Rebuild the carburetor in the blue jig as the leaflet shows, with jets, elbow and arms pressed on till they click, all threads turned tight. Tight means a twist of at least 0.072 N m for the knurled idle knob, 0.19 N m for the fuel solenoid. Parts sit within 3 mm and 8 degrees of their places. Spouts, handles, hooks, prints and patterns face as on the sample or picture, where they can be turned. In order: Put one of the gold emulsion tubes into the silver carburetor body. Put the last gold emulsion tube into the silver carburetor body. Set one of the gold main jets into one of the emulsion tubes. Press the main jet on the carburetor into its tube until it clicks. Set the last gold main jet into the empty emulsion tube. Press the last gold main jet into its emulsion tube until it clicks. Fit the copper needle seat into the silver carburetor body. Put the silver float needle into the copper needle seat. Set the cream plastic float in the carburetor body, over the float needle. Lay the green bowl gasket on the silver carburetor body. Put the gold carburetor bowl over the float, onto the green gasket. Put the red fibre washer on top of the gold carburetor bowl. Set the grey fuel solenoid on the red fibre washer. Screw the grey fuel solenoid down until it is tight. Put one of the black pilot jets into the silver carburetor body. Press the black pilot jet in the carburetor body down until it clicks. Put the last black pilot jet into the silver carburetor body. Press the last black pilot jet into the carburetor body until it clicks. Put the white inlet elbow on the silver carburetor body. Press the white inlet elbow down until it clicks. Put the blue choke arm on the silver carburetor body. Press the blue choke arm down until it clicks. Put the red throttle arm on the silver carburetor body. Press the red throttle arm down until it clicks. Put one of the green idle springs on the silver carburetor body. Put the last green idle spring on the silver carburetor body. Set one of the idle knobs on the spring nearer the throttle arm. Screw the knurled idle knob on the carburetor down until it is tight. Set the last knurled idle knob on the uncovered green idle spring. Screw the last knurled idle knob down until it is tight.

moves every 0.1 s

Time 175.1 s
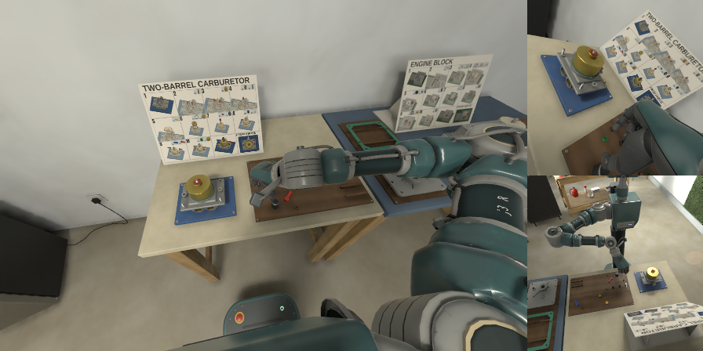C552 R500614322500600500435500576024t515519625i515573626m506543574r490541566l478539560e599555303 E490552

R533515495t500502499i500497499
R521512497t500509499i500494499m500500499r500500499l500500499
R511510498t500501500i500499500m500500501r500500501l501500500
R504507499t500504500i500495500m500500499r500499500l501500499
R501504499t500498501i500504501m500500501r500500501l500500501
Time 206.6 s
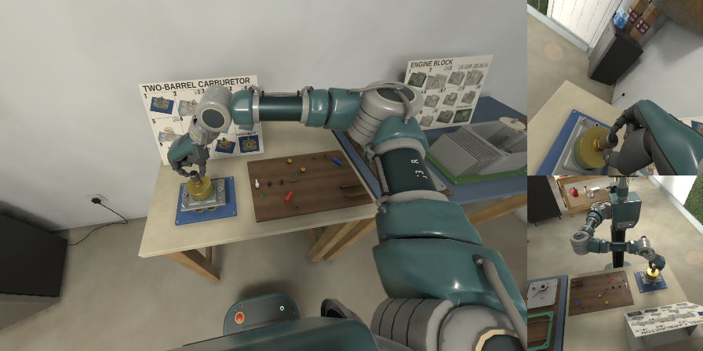C552 R451598328499600500400499499016t513525624i518567626m506545570r490542562l478541556e556547324 E490552

Rt486506500i513494500
Rt492508499i508492499
Rt502511499i500489498
Rt510516498i493484495
Rt513516497i491483494
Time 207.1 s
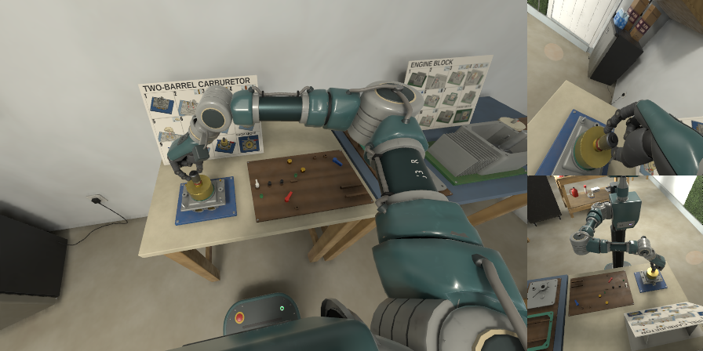C552 R451598328499600500400499499002t502534624i530558625m506545570r490542562l478541556e556547324 E490552

Rt514511498i492487495
hold
Rt514512497
Rt513514496i494485494
Rt513515495i494485493
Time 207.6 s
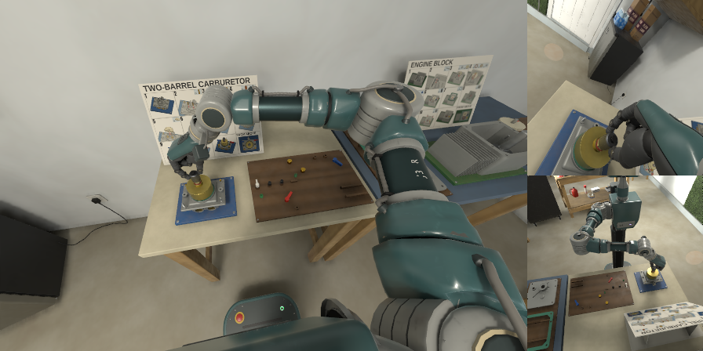C552 R451598328499600500400499499006t507532625i525560626m506545570r490542562l478541556e556547324 E490552

Rt513516494
Rt512518493i496483493
hold
Rt509519493
Rt501498500i499502500
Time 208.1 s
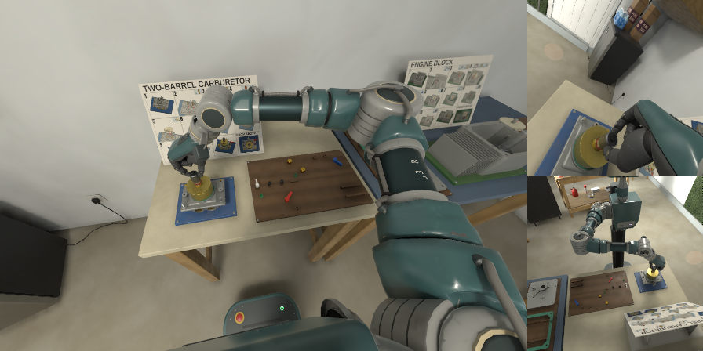C552 R451598328499600500400499499009t517529624i515563625m506545570r490542562l478541556e557547324 E490552

Rt500495500i500505500
Rt498495500i501505500
Rt494498500i505502500
Rt488502500i510498500
Rt485506500i513494500
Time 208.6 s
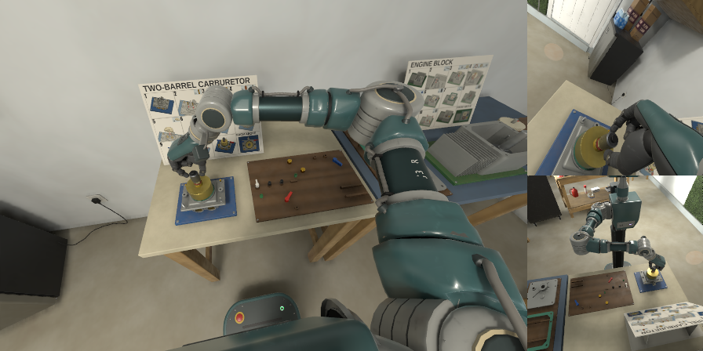C552 R451598328499600500400499499016t510525624i521567626m506545570r490542562l478541556e556547324 E490552

Rt489508500i510493500
Rt498509499i503491499
Rt508514498i496487496
Rt513517497i492483494
Rt514510499i492486495
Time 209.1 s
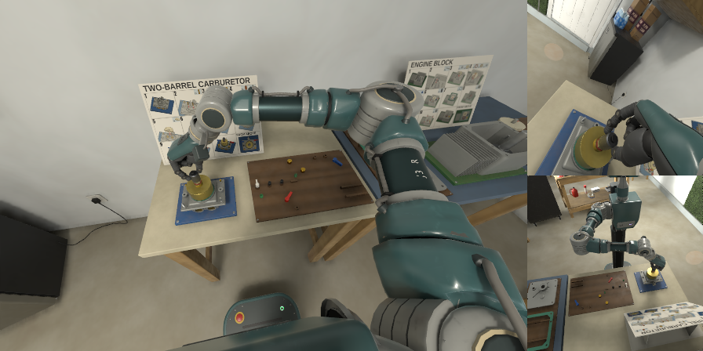C552 R451598328499600500400499499001t503535624i529558625m506545570r490542562l478541556e556547324 E490552

Rt514510498
Rt514511497i493486494
Rt514513496
Rt513514495i494485493
Rt513516494i494484493
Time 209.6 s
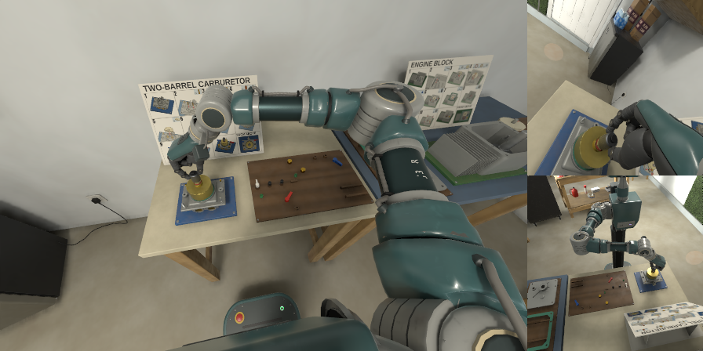C552 R451598328499600500400499499006t508531625i525561626m506545570r490542562l478541556e557547324 E490552

Ri494483493
Rt511518494
hold
Rt503500500i498501500
Rt501497500i498504500
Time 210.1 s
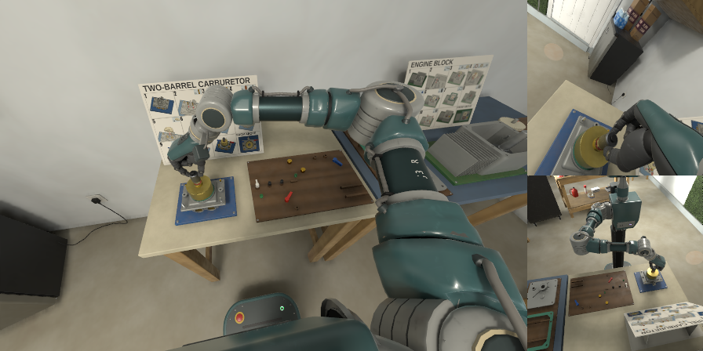C552 R451598328499600500400499499010t515529625i516563626m506545570r490542562l478541556e557547324 E490552

Rt501495499i499505499
Rt497497499i503503499
Rt491500500i509500500
Rt486504500i513496500
R499500499t487507500i513493500
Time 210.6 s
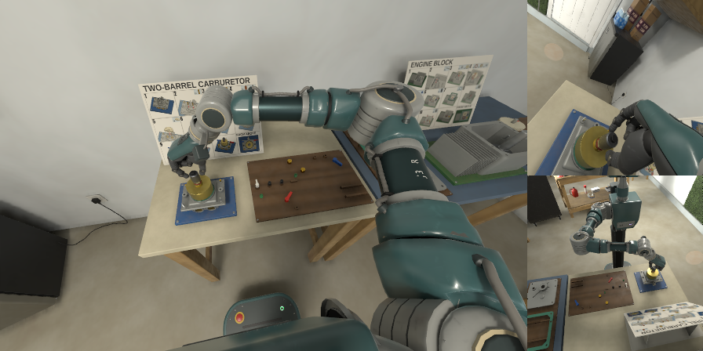C552 R451598328499600500400499499014t507526624i524566625m506545570r490542562l478541556e556547324 E490552

Rt494508500i506492500
Rt504512499i498488498
Rt512516497i492484495
Rt512516497i491483494
Rt514510498i492487495
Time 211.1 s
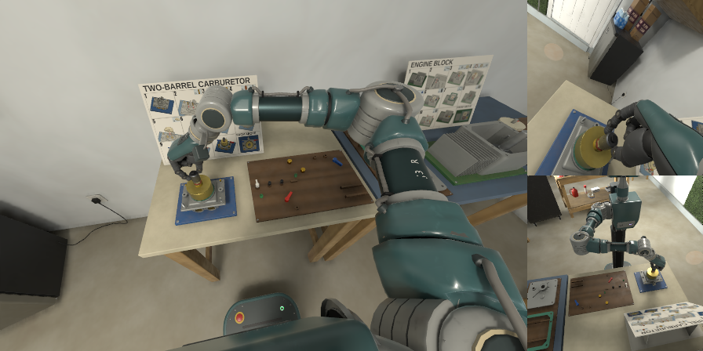C552 R451598328499600500400499499001t503535624i528558625m506545570r490542562l478541556e556547324 E490552

Rt514511498
Rt515512497i494486494
Rt513513495i495486493
Rt513514495i495485493
Rt512515494i495484493
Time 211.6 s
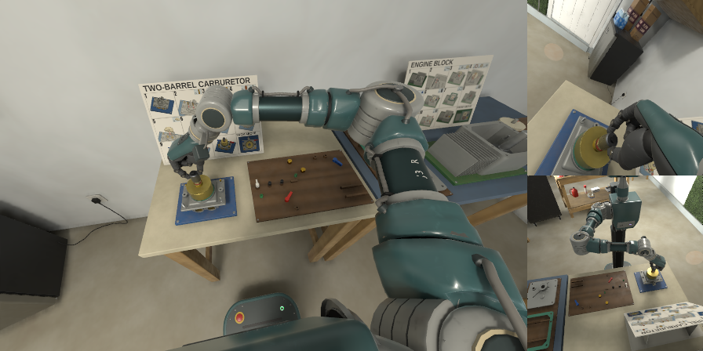C552 R451598328499600500400499499006t510532624i523561626m506545570r490542562l478541556e557547324 E490552

Rt511517494i496483493
Ri497482493
hold
Rt501497500i498502500
Rt500495499i500505500
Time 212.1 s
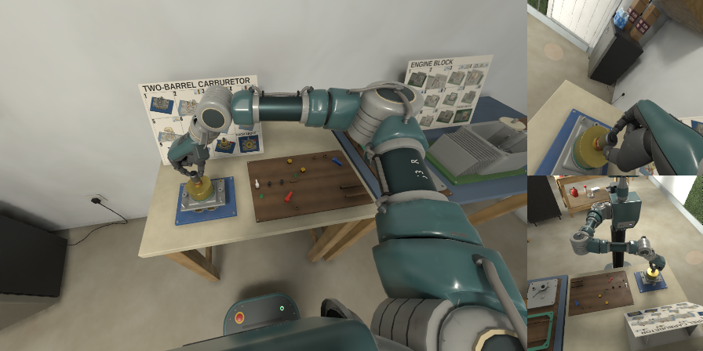C552 R451598328499600500400499499010t516529625i515563625m507545570r490542562l478541556e556547324 E490552

Rt498495500i501504500
Rt494498500i507502500
Rt488502500i512498500
Rt486506500i514494500
Rt490508500i509493500
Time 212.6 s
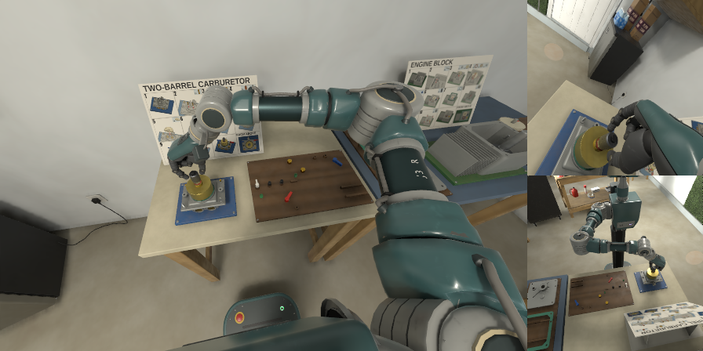C552 R451598328499600500400499499013t504527624i527565626m506545570r490542562l478541556e556547324 E490552

Rt500511499i501490498
Rt509515498i494485496
Rt513517497i491483494
Rt514510498i492486495
Rt514510498
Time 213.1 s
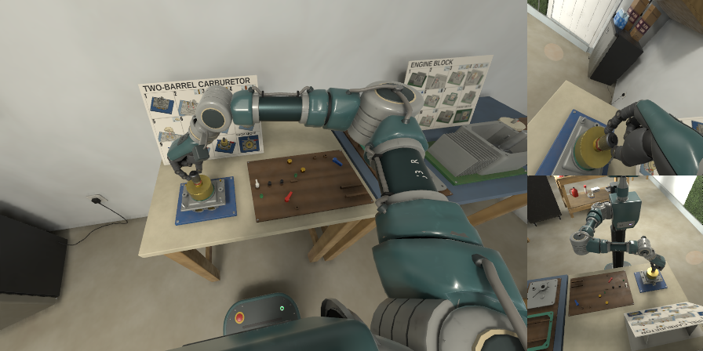C552 R451598328499600500400499499001t504535624i528558625m506545570r490542562l478541556e556547324 E490552

Rt514511497i493486494
Rt514513496
Rt514515495i494485493
Rt513516494i495484493
Rt512518494i495483493
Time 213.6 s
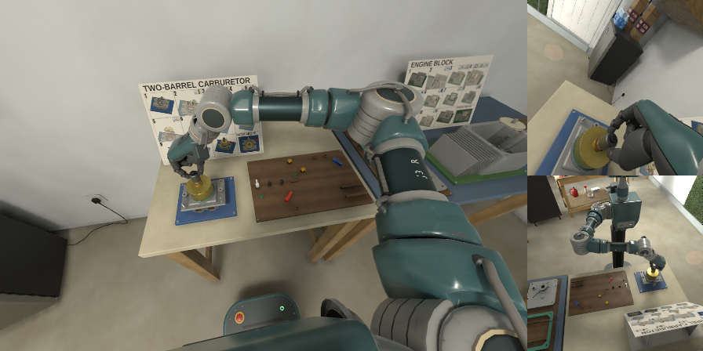C552 R451598328499600500400499499008t510530625i522562626m506545570r490542562l478541556e556547324 E490552

hold
hold
Rt502499499i498501499
Rt501496499i499504499
Rt500495500i499505500
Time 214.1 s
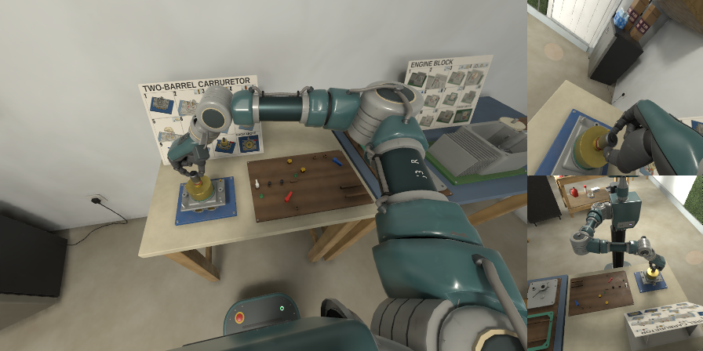C552 R451598328499600500400499499012t515527624i515565625m507545570r490542562l478541556e556547324 E490552

Rt496497500i504503500
R499500499t490501500i510500500
Rt486505500i513495500
Rt488507500i512493500
Rt496509500i504491500
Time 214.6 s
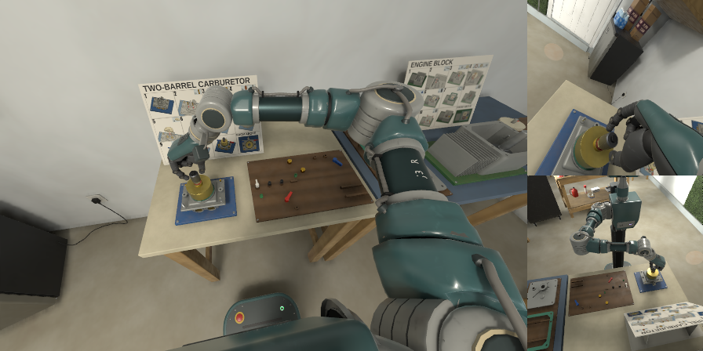C552 R451598328499600500400499499010t502529624i529563625m506545570r490542562l478541556e556547324 E490552

Rt506513498i497487497
Rt512517497i491483494
Rt515511498i492486495
hold
hold
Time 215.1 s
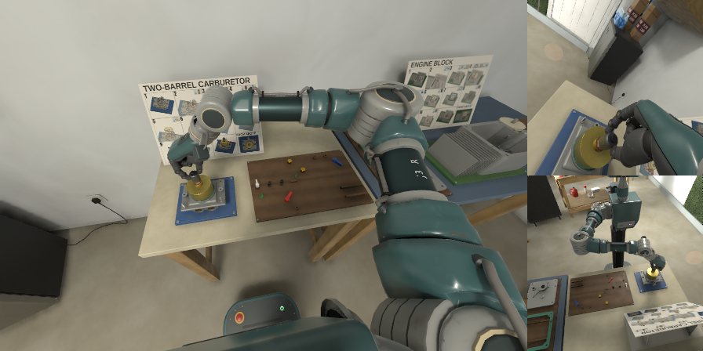C552 R451598328499600500400499499003t505534624i527559626m506545570r490542562l478541556e556547324 E490552

Rt513513496i494485493
Rt513514495i493485493
Rt513515495i493484493
Rt513516494
Ri497483493
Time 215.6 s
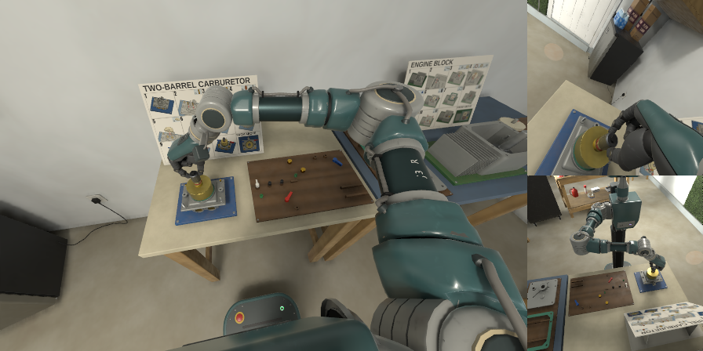C552 R451598328499600500400499499008t510530625i520562626m506545570r490542562l478541556e557547324 E490552

Rt511519493
Rt504499500i496501500
Rt502497500i498503500
Rt502495500i499505500
Rt499497500i502503500
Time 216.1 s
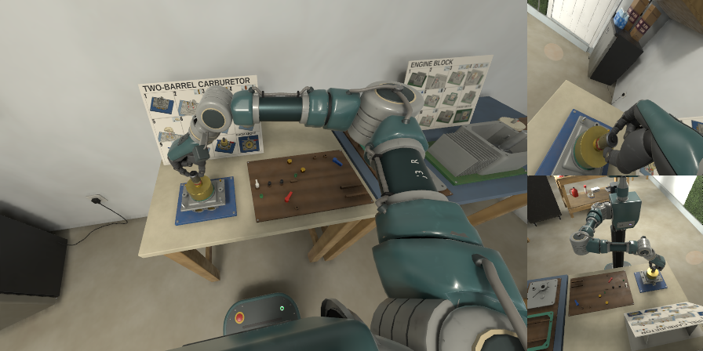C552 R451598328499600500400499499014t515526624i515566626m507545570r490542562l478541556e556547324 E490552

Rt493499500i508501500
Rt487503500i513497500
Rt486506500i513494500
Rt492508499i508492499
Rt502511499i499489498
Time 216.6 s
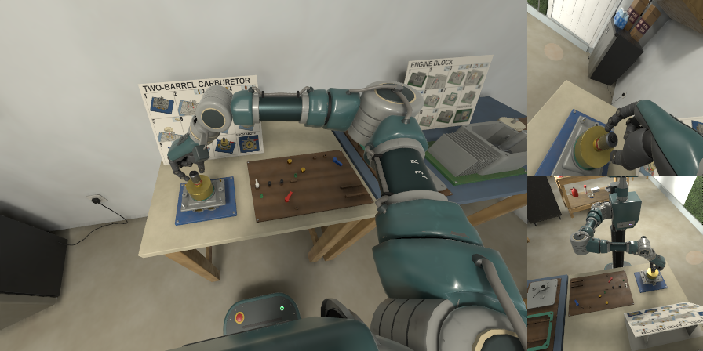C552 R451598328499600500400499499008t501530624i530562626m506545570r490542562l478541556e556547324 E490552

Rt510516498i493484496
Rt512516497i491483494
Rt514511498i493486495
Ri493487494
Rt514512497
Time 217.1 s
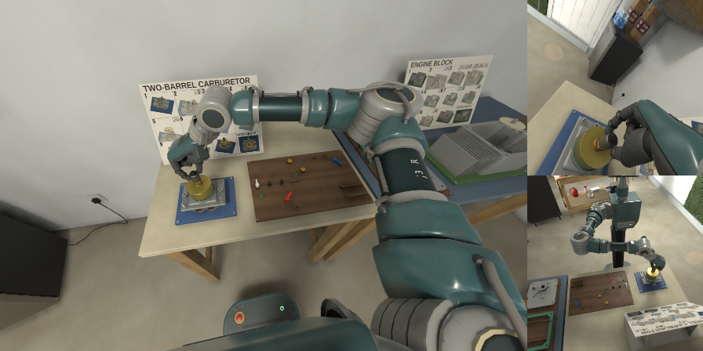C552 R451598328499600500400499499003t505534624i527559626m506545570r490542562l478541556e556547324 E490552

Rt514513496i493485493
Rt514515495
Rt513516494i494484493
Rt512517494
Rt511519493i497482493
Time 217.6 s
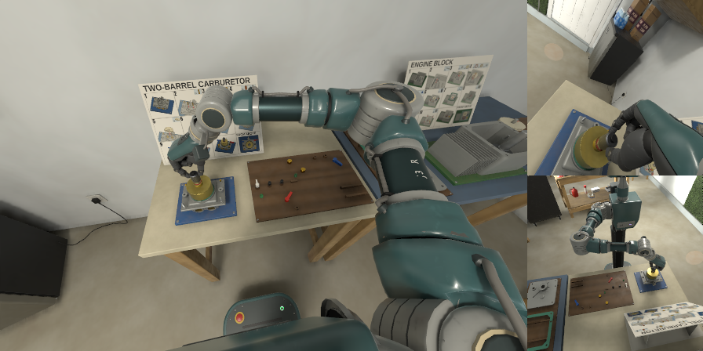C552 R451598328499600500400499499009t513529625i519563626m506545570r490542562l478541556e556547324 E490552

hold
Rt502498500i498502500
Rt500495500i499505500
Rt499495500
Rt495498500i505502500
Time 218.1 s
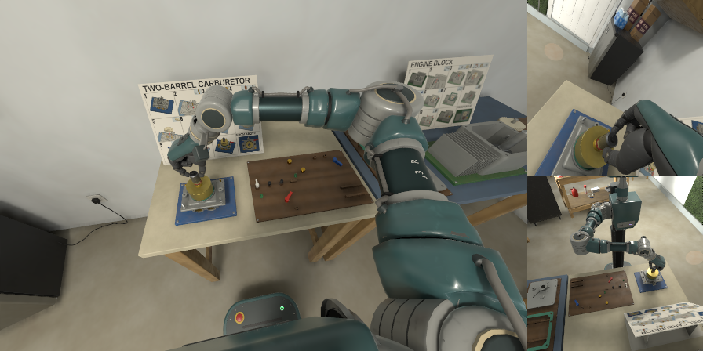C552 R451598328499600500400499499015t516525625i516567626m506545570r490542562l478541556e556547324 E490552

R499500499t489502500i511498500
Rt485506500i513495500
Rt489508499i510493499
Rt498510499i503491498
Rt507514498i495487496
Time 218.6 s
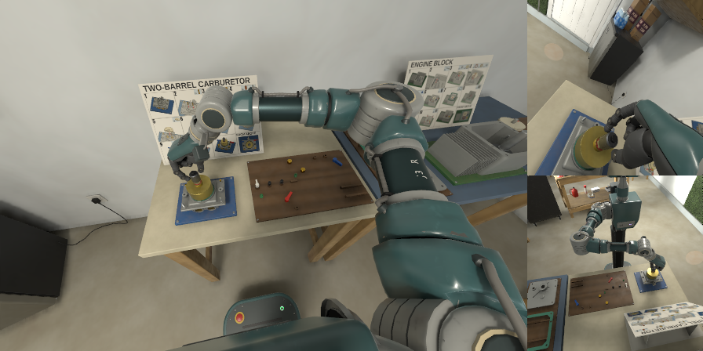C552 R451598328499600500400499499005t501532624i530560625m506545570r490542562l478541556e556547324 E490552

Rt512516497i491483494
Rt514510499i492486496
Rt514510498
Rt515511498i495486495
Rt514513496i495485494
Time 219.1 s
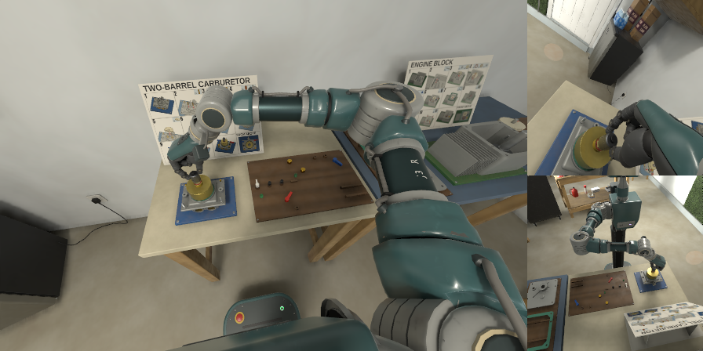C552 R450598328499600500400499499004t506533625i526560626m506545570r490542562l478541556e556547324 E490552

Rt513514495i494485493
Rt513515494
Rt513517494i495483493
Rt512518494i496483493
hold
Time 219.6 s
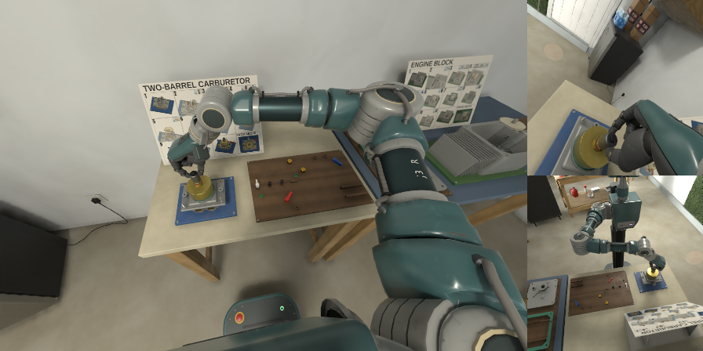C552 R451598328499600500400499499009t512530624i518562626m506545570r490542562l478541556e557547324 E490552

Rt504499500i497501500
Rt502496500i499504500
Rt501495500i500505500
Rt497497499i503503499
Rt491500500i509500500
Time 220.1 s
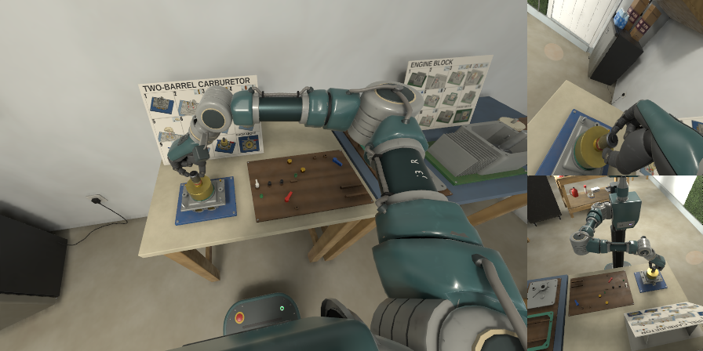C552 R451598328499600500400499499016t515525624i516567625m507545570r490542562l478541556e556547324 E490552

Rt486504500i513496500
Rt487507500i513493500
Rt494508499i506492499
Rt504512499i498488498
Rt511516497i492484495
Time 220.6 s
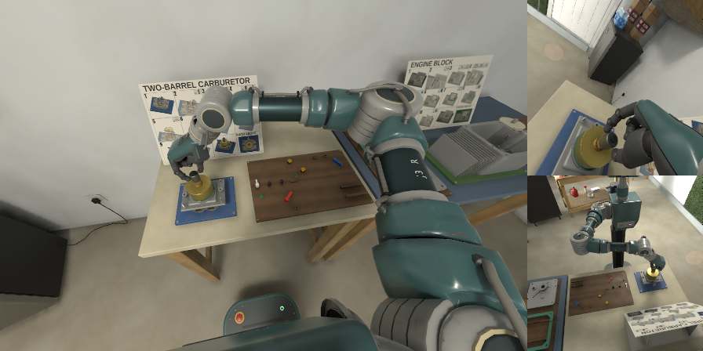C552 R451598328499600500400499499003t502534624i530559625m506545570r490542562l478541556e556547324 E490552

Rt512516497i491483494
Rt514510498i493487495
Rt514511498i493487495
Rt515512497i494486494
Rt514514496i493486494
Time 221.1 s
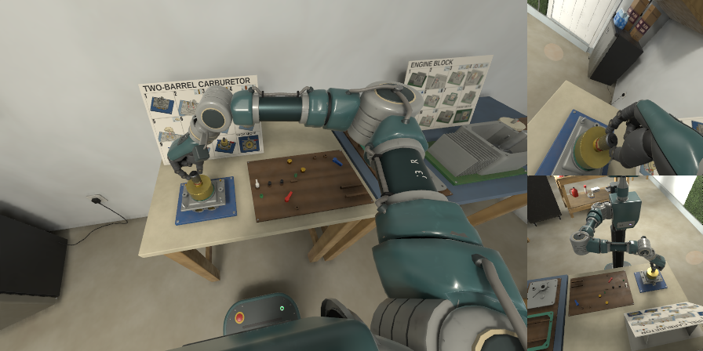C552 R451598328499600500400499499004t506532625i526559626m506545570r490542562l478541556e556547324 E490552

Rt514515495i494485493
Rt513516494i494484493
Rt512518493
hold
Ri500482493
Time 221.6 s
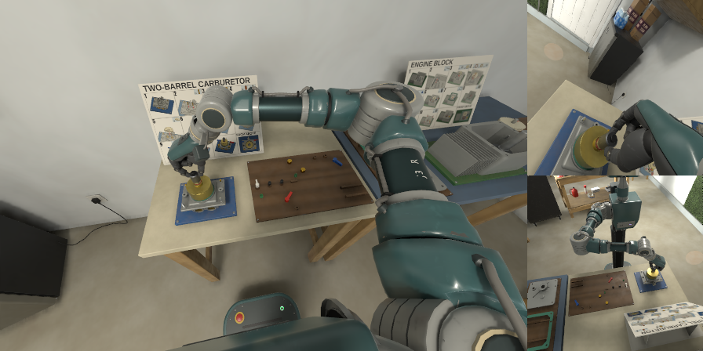C552 R451598328499600500400499499009t515529624i518563626m506545570r490542562l478541556e556547324 E490552

Rt501498500i497502500
Rt501495500i498505500
Rt499495500i501505500
Rt494498500i506502500
Rt488502500i512498500
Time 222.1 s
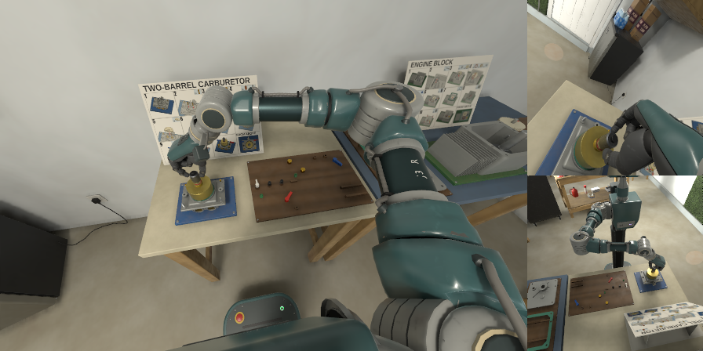C552 R451598328499600500400499499016t514525624i518568626m506545570r490542562l478541556e556547324 E490552

Rt485506500i513494500
Rt490508499i509493499
Rt500511499i501490498
Rt509515498i494485496
Rt513517497i491483494
